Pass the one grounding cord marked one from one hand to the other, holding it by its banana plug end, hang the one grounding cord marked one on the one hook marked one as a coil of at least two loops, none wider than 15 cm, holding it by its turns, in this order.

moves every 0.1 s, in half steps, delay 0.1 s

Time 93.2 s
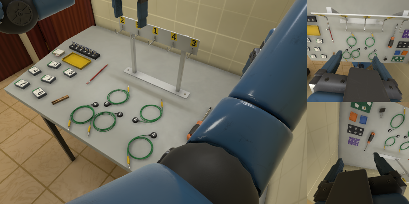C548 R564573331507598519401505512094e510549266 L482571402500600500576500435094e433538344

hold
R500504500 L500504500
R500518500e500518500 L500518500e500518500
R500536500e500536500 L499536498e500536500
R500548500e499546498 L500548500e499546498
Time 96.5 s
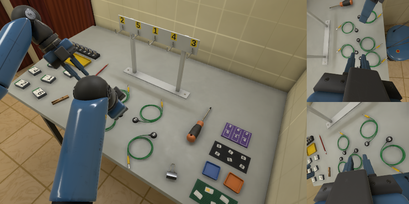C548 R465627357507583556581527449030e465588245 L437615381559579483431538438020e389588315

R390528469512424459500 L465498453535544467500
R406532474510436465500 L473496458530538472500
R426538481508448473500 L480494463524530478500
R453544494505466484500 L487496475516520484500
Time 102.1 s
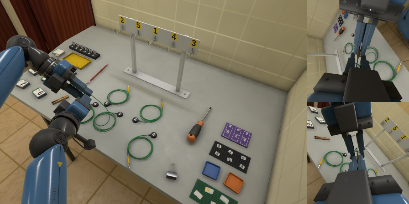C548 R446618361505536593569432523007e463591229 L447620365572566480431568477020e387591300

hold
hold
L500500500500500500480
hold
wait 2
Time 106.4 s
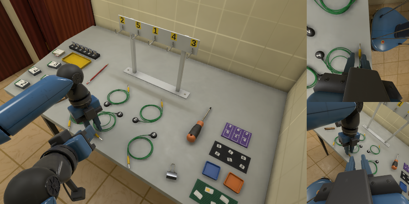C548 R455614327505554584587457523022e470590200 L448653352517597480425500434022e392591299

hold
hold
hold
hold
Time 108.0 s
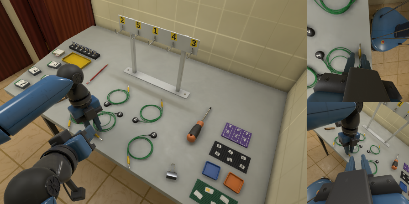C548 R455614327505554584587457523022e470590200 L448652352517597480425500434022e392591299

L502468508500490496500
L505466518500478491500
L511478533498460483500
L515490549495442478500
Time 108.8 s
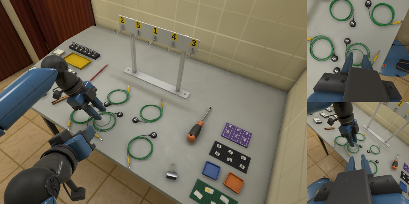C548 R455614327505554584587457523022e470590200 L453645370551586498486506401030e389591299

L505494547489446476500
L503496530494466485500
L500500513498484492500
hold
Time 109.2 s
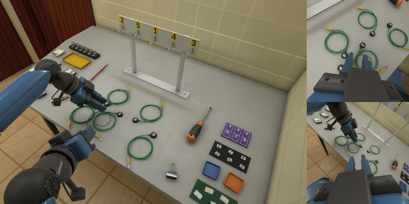C548 R455614327505554584587457523022e470590200 L454645377561579509515500401030e388591298

L500500500
hold
hold
hold
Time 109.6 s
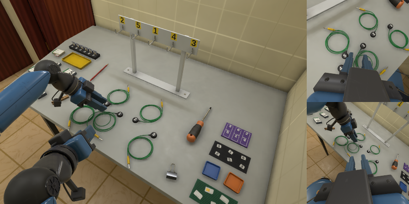C548 R455614327505554584587457523022e470590200 L454645377561579509515500401030e388591298

hold
hold
hold
hold
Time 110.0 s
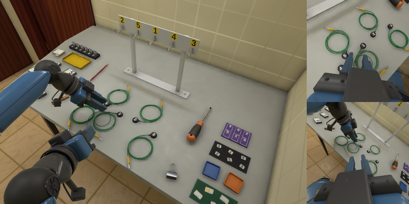C548 R455614327505554584587457523022e470590200 L454645377561579509515500401030e388591298

hold
hold
hold
hold
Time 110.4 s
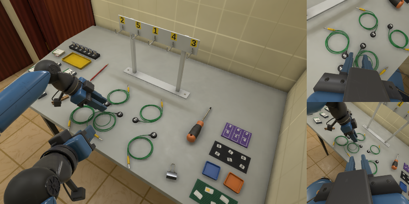C548 R455614327505554584587457523022e470590200 L454645377561579509515500401030e388591298

hold
hold
hold
hold
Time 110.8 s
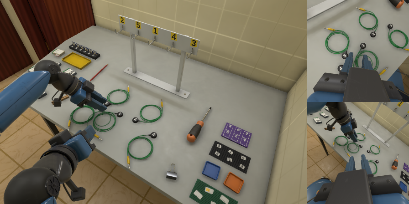C548 R455614327505554584587457523022e470590200 L454645377561579509515500401030e388591298

hold
hold
hold
L502504499500498500496
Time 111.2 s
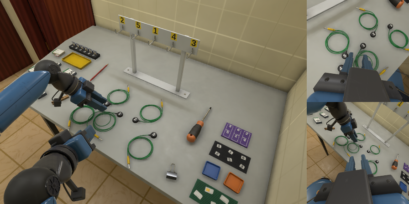C548 R455614327505554584587457523022e470590200 L454645377561579509515500401030e388591298

L502508499
L504516500
L504520500
L504522500
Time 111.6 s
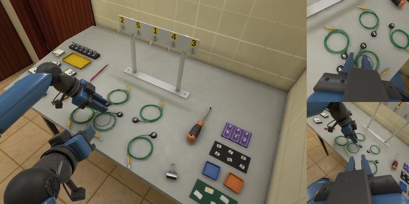C548 R455614327505554584587457523022e470590200 L455647377561579510516500401026e388591298

L503522501
L502520499
L499518498
L500514500
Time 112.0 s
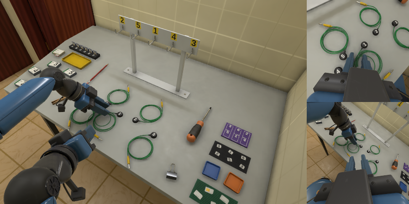C548 R455614327505554584587457523022e470590200 L455653377561579510516500401026e389591299

L500510500
L500504500
hold
L499500498500500500474
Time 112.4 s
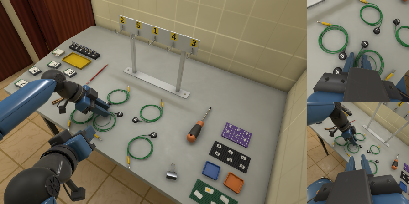C548 R455614327505554584587457523022e470590200 L455654377561579510516500401026e389591299

hold
L500500500
hold
hold
hold
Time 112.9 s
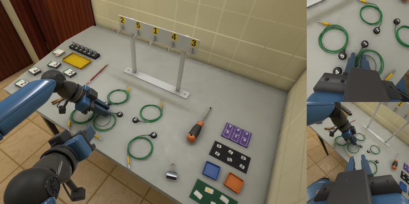C548 R455614327505554584587457523022e470590200 L455654377561579510516500401012e389591299

hold
hold
hold
hold
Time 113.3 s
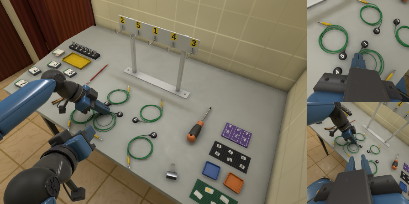C548 R455614327505554584587457523022e470590200 L455654377561579510516500401002e389591299

L501496497500500500505
L502488495
L501474490
L502460487
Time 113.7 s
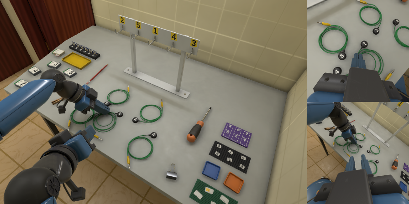C548 R455614327505554584587457523022e470590200 L455652376561579510516500401002e388591298

L505446484
L506436481
L507424487500500500505
L509412495
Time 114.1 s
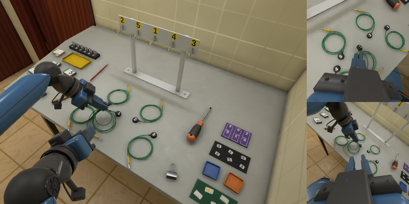C548 R455614327505554584587457523022e470590200 L456639373561579510516500401002e387592294

L510404506
L514402513500502500500
L521408523500508500500
L531418528503514501500
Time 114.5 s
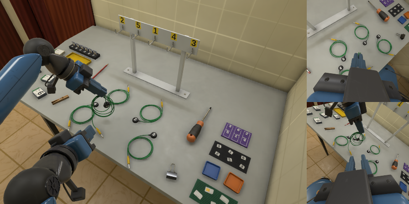C548 R455614327505554584587457523022e470590200 L458621374561579511516501401002e389591297

L541428534507522501500
L553440539509530500500
L562450543512538498500
L570454544514544497500
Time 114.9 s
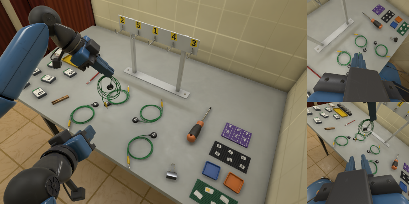C548 R455614327505554584587457523022e470590200 L469604382562579503496506400002e399586317

L572454545514546497500
L571452543516544496500
L566454542516540496500
L560458538513536495500
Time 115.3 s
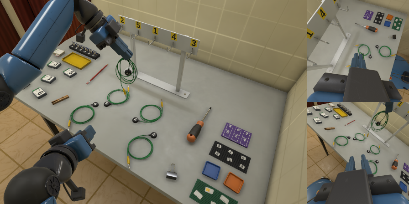C548 R455614327505554584587457523022e470590200 L483595391563577491467516407002e409577331

L547470536509526495500
L535480531505514497500
L522490524
L513496520
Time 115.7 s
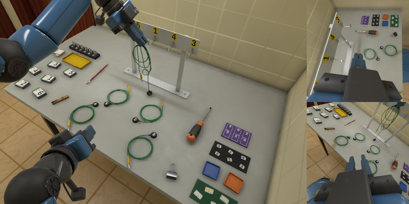C548 R455614327505554584587457523022e470590200 L494588399562576483449524417002e418564344

L507500512500500500500
L505498509
hold
hold
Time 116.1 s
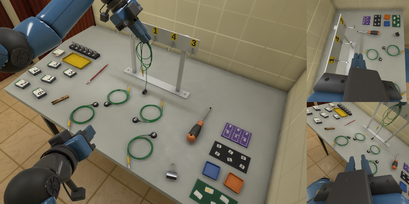C548 R455614327505554584587457523022e470590200 L496588402562576483449524417002e419562346

hold
hold
hold
hold
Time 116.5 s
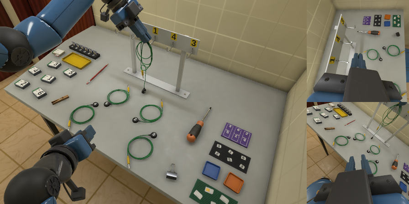C548 R455614327505554584587457523022e470590200 L496588402562577483449524417002e419562346

hold
hold
hold
hold
